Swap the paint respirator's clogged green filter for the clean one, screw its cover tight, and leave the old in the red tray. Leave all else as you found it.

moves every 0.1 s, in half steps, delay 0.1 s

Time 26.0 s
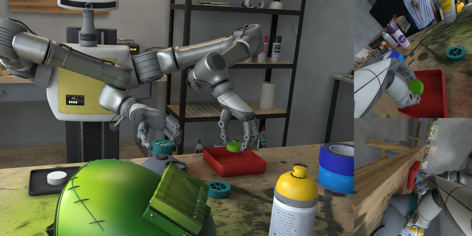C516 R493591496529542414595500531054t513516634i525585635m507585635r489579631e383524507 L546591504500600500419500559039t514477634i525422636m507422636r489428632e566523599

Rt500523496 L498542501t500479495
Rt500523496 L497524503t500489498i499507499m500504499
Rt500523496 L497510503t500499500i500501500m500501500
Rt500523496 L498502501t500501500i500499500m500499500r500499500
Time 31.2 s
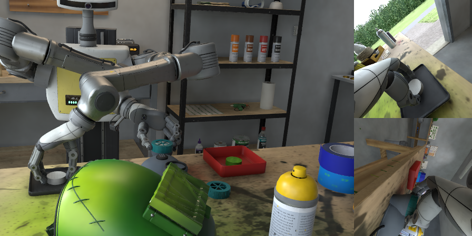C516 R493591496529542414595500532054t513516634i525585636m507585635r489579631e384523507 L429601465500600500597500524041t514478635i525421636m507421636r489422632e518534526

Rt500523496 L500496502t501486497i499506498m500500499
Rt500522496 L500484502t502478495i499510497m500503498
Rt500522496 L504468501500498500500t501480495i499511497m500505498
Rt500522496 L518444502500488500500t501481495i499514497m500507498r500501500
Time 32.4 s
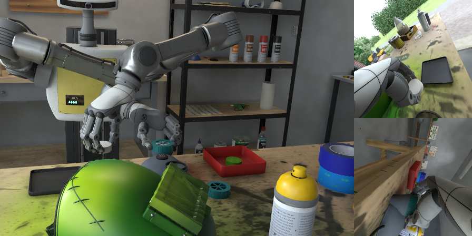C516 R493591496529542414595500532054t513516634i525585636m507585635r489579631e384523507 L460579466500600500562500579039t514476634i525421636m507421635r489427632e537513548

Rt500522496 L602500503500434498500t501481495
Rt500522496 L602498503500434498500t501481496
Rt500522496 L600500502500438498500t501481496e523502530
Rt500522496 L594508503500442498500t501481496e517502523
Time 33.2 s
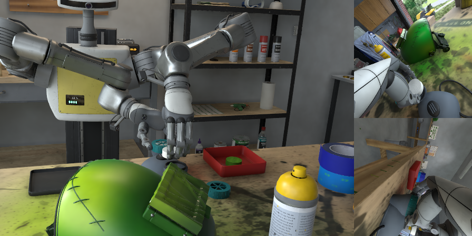C516 R493591496529542414595500532054t513516634i525585636m507585635r489579631e383523507 L501582466499600500479500598039t514476634i525421636m507421635r489427632e549514563

Rt500522496 Lt501481495
Rt500522496m500492499 Lt501481496
Rt500522496 L498498501498500500500t501481496
Rt500522496 Lt501481496
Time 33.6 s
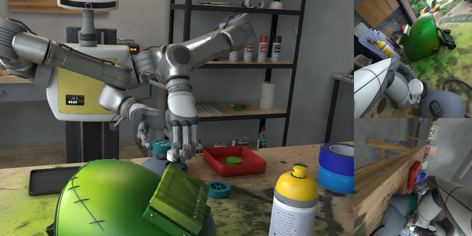C516 R493591496529542414595500532054t513516634i525585636m507585635r489579631e383523507 L503583466500600500476500597039t514476634i525421636m507421635r489427632e549514562

Rt500522496 Lt501481496
Rt500521496 Lt501481496
Rt500521496 L497502503t501481496
Rt500521496 L497506503t501481496
Rt500521497 L498514501t501481495
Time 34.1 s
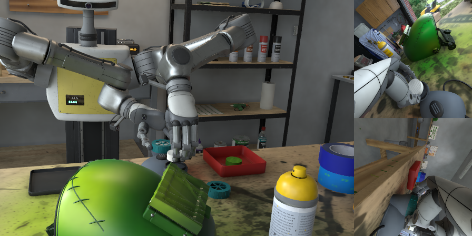C516 R493591496529542414595500532054t513516634i525586636m507586636r489579631e383523507 L503583466500600500476500597039t514476634i525421636m507421635r489427632e549514563

Rt500521496 L498520501t501481495
Rt500522496 L498518501t501481496
Rt500521496 L499512504t501484497i499511498m500506499
Rt500521496 L500504502t500493499i500505499m500502500
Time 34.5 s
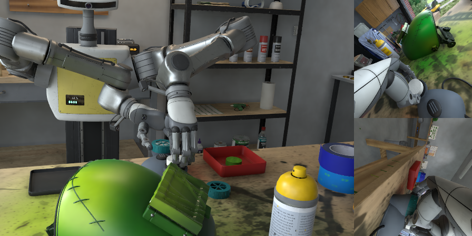C516 R493591496529542414595500532054t513516634i525585636m507586636r489579631e383523507 L503587466500600500476500597039t514476634i525421636m507421635r489427632e549516562

Rt500521497 L498504501t500500499i500499500m500499500
Rt500521497 Lt500501500r500499500
Rt500521497 Lm500498500r500498500
Rt500521497 Lt500501500i500499500r500498500
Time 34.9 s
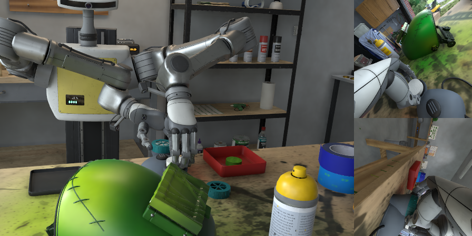C516 R493591496529542414595499532054t513516634i525586636m507586636r489579631e383524507 L502588466500600499476501597042t514478634i525420636m507420634r489427632e550517561

Rt500521497 L499502504t500501500i500497500m500496501r500497500
Rt500521497 Lt499506500i500493500m500492502r500493500
Rt500521497m500492498 L501488502502498500500t499508500i500491500m500487502r500488500
Rt500521497 L504466501502496500500i500495500m500486502r500488500
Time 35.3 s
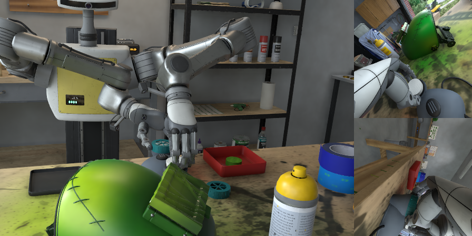C516 R493591496529542414595500532054t513516634i525585636m507585636r489579631e383524507 L503588467500600499476501597051t513482634i525415636m507415635r489420632e550517562

Rt500521496i498488498 L513460497500484500500m500497500e490480500
Rt500521496 L528476495500466500500t500501500m500503499r500498500e485484492
Rt500521496 L548488489500448500500t499503500i500497499m500501499r500496500
Rt500522496i499487498 L565496485500430498500t499506500i500494500m500496500r500494500
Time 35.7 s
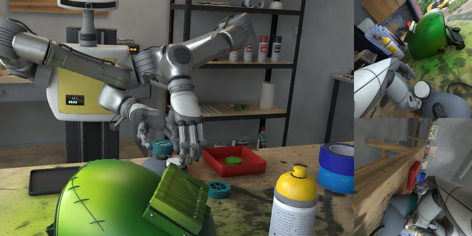C516 R493591496529542414595500532054t513515634i525585635m507585635r489579631e383524507 L506583466500600500463500593061t512487634i525411636m507409635r489411632e548513562

Rt500523496 L572500485500422498500
Rt500523496i499486498m500491498 L572502485500422498500e467500457
Rt500523496 L563514487500432498500e468504455
Rt500523496 L546528489501448496500
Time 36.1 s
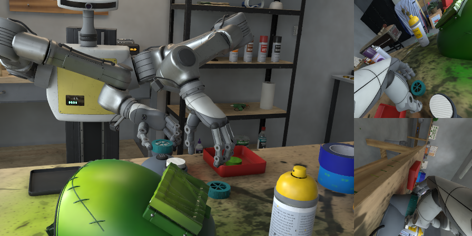C516 R493591496529542414595500532054t513516634i525585635m507585635r489579631e383523507 L523583461499600500416499555071t512493634i525405636m507405635r489405632e542513554

Rt500523496 L530536495501466496500
Rt500523496m500492498 L513530499499484498500
Rt500523496i499487498 L502516500
Rt500523496
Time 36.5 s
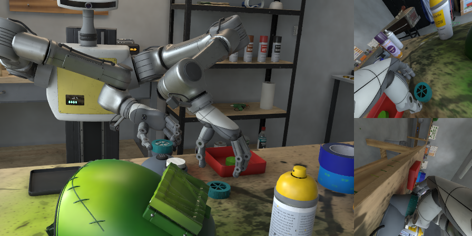C516 R493591496529542414595500532054t513516634i525585635m507585635r489579631e384523507 L529590460500600500407500536072t511493634i525405636m507405635r489405632e541516550

Rt500523496
Rt500523496 L497498503
Rt500523496
Rt500523496 L498504501
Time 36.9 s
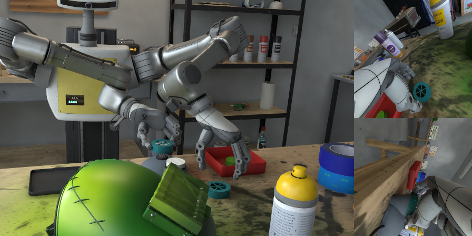C516 R493591496529542414595500532054t513516634i525585635m507585635r489579631e383523507 L529591460500600500407500536072t511493634i525405636m507405635r489405632e541517550

Rt500523496 L498514501
Rt500523496 L498530501
Rt500523496 L498548501t500498500i500499500
Rt500523496 L500550502t501495500i500502500m500504500r500503500e496522484
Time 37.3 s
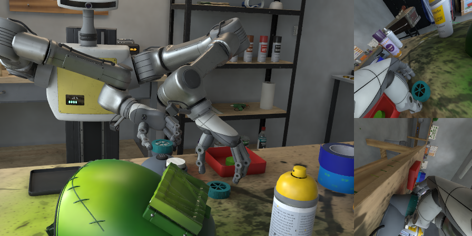C516 R493591496529542414595500532054t513516634i525585635m507585635r489579631e383523507 L529594460500600500407500536072t511493634i525405636m507405635r489405632e541519549

Rt500523496 L499536504t501492500i500506500m500507500r500507500
Rt500523496 L497518503t502490501i500509500m500510500r500509500
Rt500523496 Lt502491501i500510500m500511500r500510500
Rt500523496 Lt500497500i500505500m500505500r500505500
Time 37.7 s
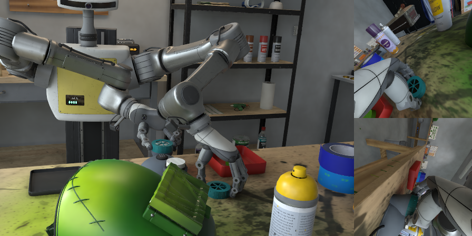C516 R493591496529542414595500532054t513516634i525585635m507585635r489579631e383523507 L529603460500600500407500536057t513485634i525411636m507412635r489412632e541522547

Rt500523496i499486498 Lt500494499i499503499m500501499r500504500
Rt500523496m500491498 Lt502478495i499510498m500505498
Rt500523496 L498492501t503464491i498518497m499509498
Rt500523496 L498480501t503463489i498521496m499511497
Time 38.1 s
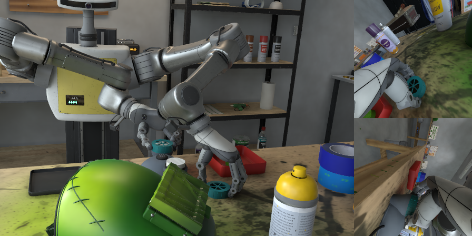C516 R493591496529542414595500532054t513516634i525585635m507585635r489579631e383523507 L529603460500600500407500536052t513482634i525413635m507414635r489418632e541522547

Rt500523496 L498458501t503463489i498525495m500515497
Rt500523496 L497438503t503464489r500503499
Rt500523496i499487498 L493426502t503464489
Rt500523496 L488422505t503465490i497524496
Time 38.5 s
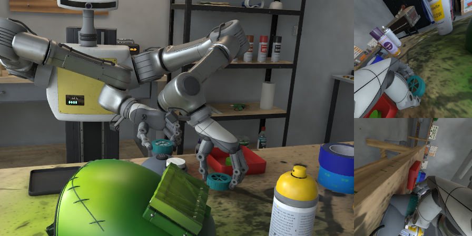C516 R493591496529542414595500532054t513516634i525585635m507585635r489579631e383523507 L529595460500600500407500536051t513481634i526413635m507414635r489419632e541519549

Rt500523496 L471434507t502468491i497522496m499514497e482470500
Rt500523496 L450456512t502470492i498521496m499513497e475472492
Rt500523496 L430476518t502472493i498519497m500512497
Rt500523496 L415490520t501474494i498518497m500511498
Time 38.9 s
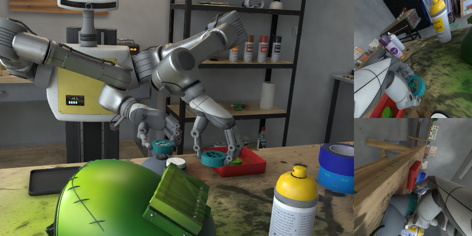C516 R493591496529542414595500531054t513516634i525585635m507585635r489579631e383524507 L523582462500600499407500536051t513481634i525413635m506414635r489421631e538512551

Rt500523496 L417498521t501475495
Rt500523496 L428498517t501475495i498517498
Rt500523496 L449502514t501475495m500510498
Rt500523496 L471504509t501474494e483496487
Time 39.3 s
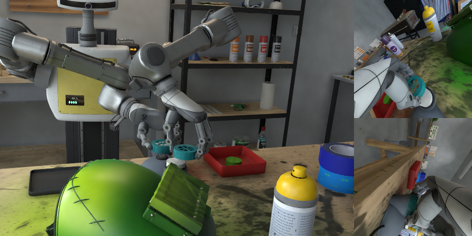C516 R493591496529542414595500532054t513516634i525585635m507585635r489579631e384524507 L505581466501600499407501536052t513482634i525414635m506415635r489421631e532509546

Rt500523496 L484502504t501472494
Rt500523496 Lt501470493i499518497m500511498
Rt500523496 Lt502467491i498520496m500512497
Rt500523496 Lt502467491
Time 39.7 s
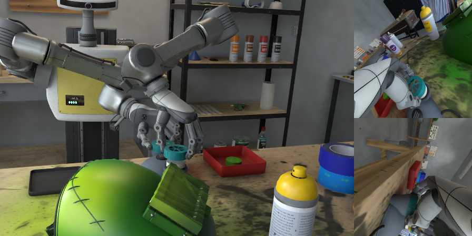C516 R493591496529542414595500532054t513516634i525585635m507585635r489579631e384523507 L502582466500600500407500536052t513482634i526414636m506415636r489421631e531509546

Rt500523496 Lt502468492
Rt500523496 L498500501t501468492
Rt500523496 L498504501t501469492
Rt500523496 L498510501t501470493i499519497m501511498
Rt500523496 L499516504t501471493i499518497
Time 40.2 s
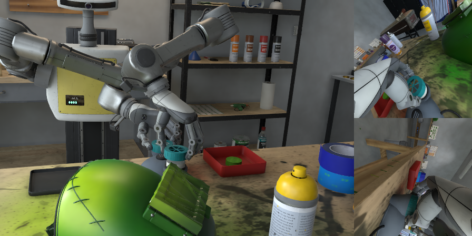C516 R493591496529542414595500532054t513516634i525585635m507585635r489579631e384523507 L502582466500600500407500536051t513482634i525414635m506415635r489421631e531509545

Rt500523496 L499520504t501471493
Rt500523496 L500520502t500472493i498517497m500510497
Rt500523496 L498516501t500473494
Rt500523496 L498510501t500473494i498516497
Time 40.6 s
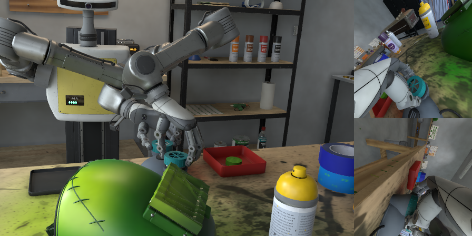C516 R493591496529542414595500532054t513516634i525585635m507585635r489579631e384524507 L503587466500600500407500536052t513482634i526414636m507415636r489421631e531511544

Rt500523496 L498504501t500473494
Rt500523496 Lt500473494
Rt500523496 Lt501472494i498517498
Rt500523496 Lt501471493i497518497m499511498
Rt500523496 Lt501470493
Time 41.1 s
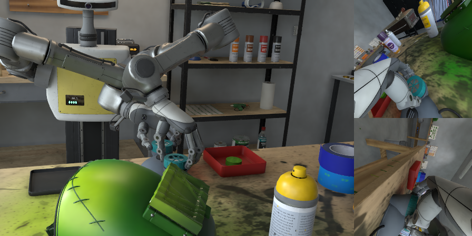C516 R493591496529542414595500532054t513516634i525585635m507585635r489579631e384524507 L503588466500600500407500536052t513482634i526414635m507415635r489421631e531512544

Rt500523496 L498500501500508500500t501471493
Rt500523496 L497500503500522500500t501472494i498517498m500510498
Rt500523496 L499502504500546500500t500472494
Rt500523496 L500502502500574500500t500473494e551510544
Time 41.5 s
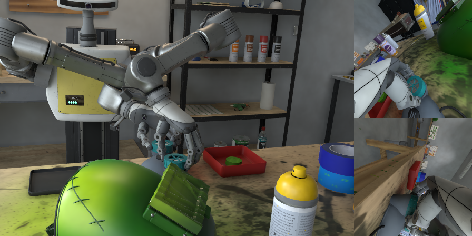C516 R493591496529542414595500532054t513516634i525585635m507585635r489579631e384524507 L502588466500600500412500547052t513482634i525414636m506415635r489421631e533512545

Rt500523496 L500502502500592500500t500473494
Rt500523496 L497502503500600500500t500473494
Rt500523496 L497502503500602502500t500474494i499516497e557522560
Rt500523496 L497502503501602502500t500474494
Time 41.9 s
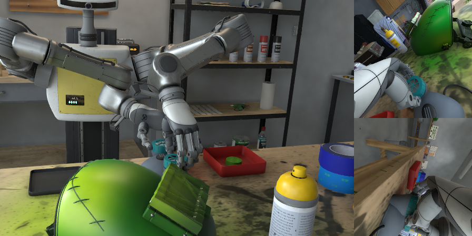C516 R493591496529542414595500532054t513516634i525585635m507585635r489579631e383524507 L503588466501600500470500595052t513482634i525414636m506415635r489421631e548515560

Rt500523496 L497502503500598502500t500474494
Rt500523496 L497502503500588502500t499474495
Rt500523496 L497502503500582502500t499474495m501510498
Rt500523496 L498502501500578502500t499475495e502520490
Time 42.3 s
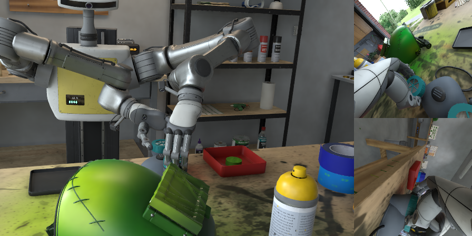C516 R493591496529542414595500531054t513516634i525585635m507585635r489579631e383524507 L503588466501600500537500593052t513482634i525414635m506415635r489421631e552517566

Rt500523496 L498502501500578500500t499474494e510556478
Rt500523496 L497502503502584500500t499474494i498516498e509582463
Rt500523496 L497502503502592500500t499474494
Rt500523496 L497502503501600502500t499474494
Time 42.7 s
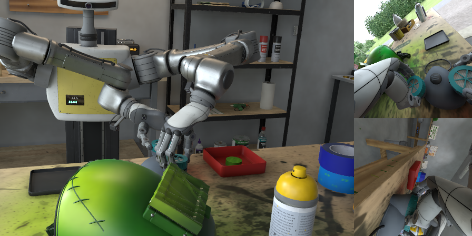C516 R493591496529542414595500531054t513516634i525585635m507585635r489579631e383524507 L503588466501600500579500561052t513482634i525414635m507415635r489421631e554526562

Rt500523496 L495502503502604500500t499474495
Rt500523496 L495502505502602500500t499474495
Rt500523496 L495502505502598500500t499474495e425530411
Rt500523496 L497502505502584499500t499485498i499509499m500506499
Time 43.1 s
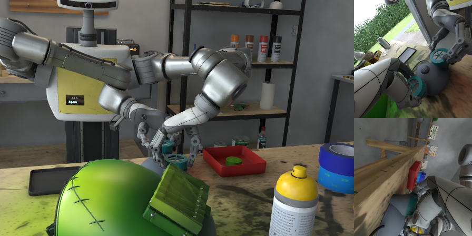C516 R493591496529542414595500532053t513516634i525585635m507585635r489579631e383523507 L503589466499600499598501481052t513483634i525414635m507415635r489421631e542538543

Rt500523496 L497502505502560499500t500498500i500501500m500501500
Rt500523496 L497502505502536499500t500499500i500499500m500499500r500499500
Rt500523496 L499502504502516499500t500499500i500498500m500498500
Rt500523496 L499500504502498499500t500499500r500498500
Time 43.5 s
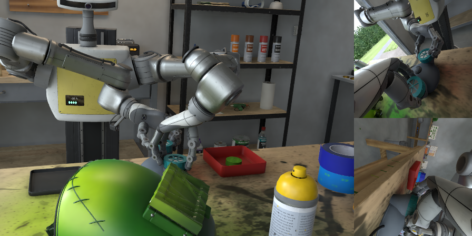C516 R493591496529542414595500532054t513516634i525585635m507585635r489579631e384523507 L503589466499600499588501453055t513485634i525413635m506414635r489421631e536540537

Rt500523496 L497498503500480498500i500498500m500499500r500498500
Rt501523496 L497498503500458498500t500503499i500495500m500496500r500495500e529492526
Rt501523496 L497498503500432500500t499508499i500492500m500492500r500489500
Rt501523496 L497496503498412500500t499509499i500494500m500494500r500488500e562480565
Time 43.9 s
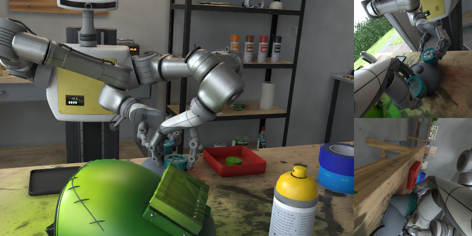C516 R493591496529542414595500532054t513516634i525585635m507585635r489579631e383523507 L503589466501600500596500474061t512487634i525409635m506410635r489416631e539539539

Rt501523496 L499496504498402501500t499504500i500498500
Rt501523496 L500494502498400501500i500501500e553468577
Rt501523496 L500496502498400501500t500498501
Rt501523496 L498496501498404501500e525454558
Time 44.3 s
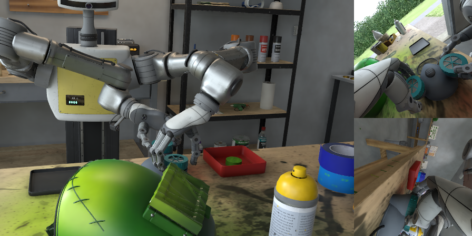C516 R493591496529542414595500532054t513516634i525585635m507585635r489579631e383523507 L503589466501600501589498545071t511493634i525406635m506406635r489406631e551533555

Rt501523496 L497496503496410501500t500499500
Rt501523496 L495494503496414501500
Rt501523496 L493496502496416501500
Rt501523496 L495496503498416501500
